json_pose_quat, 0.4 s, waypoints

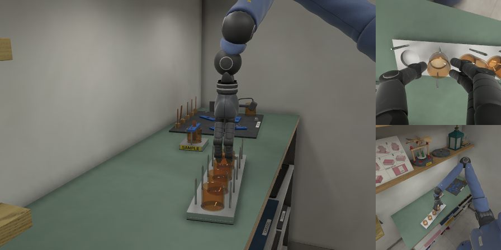R 499 -518 68, -1 0 -100, 65 76 0, 53, tips 0 -38 176, 15 37 178, -15 38 177. Base. Camera 1080 323 415, -46 -85 -25, -88 47 0
{"arm": {"position": [0.499, -0.518, 0.068], "rotation": [0.004, -0.350, -0.937, 0.001], "gripper": 0.053, "thumb": [0.000, -0.038, 0.176], "index": [0.015, 0.037, 0.178], "middle": [-0.015, 0.038, 0.177]}, "base": [0.000, 0.000, 0.000]}

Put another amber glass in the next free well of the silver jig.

{"arm": {"position": [0.499, -0.518, 0.080], "rotation": [0.004, -0.350, -0.937, 0.002], "gripper": 0.055, "thumb": [0.000, -0.039, 0.176], "index": [0.015, 0.040, 0.178]}}
